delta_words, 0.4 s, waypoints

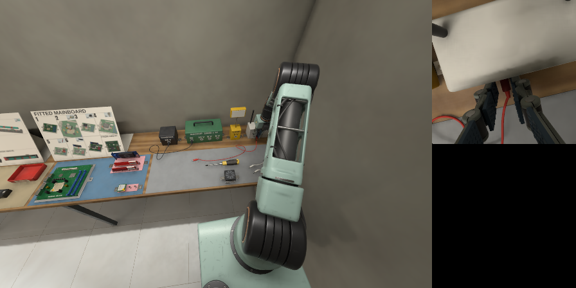R 273 700 656, -2 98 18, 99 0 11, 21. Camera 752, 0 77 64, 100 0 0

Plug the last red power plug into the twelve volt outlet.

R left 6 up 24 near 7 ccw 1
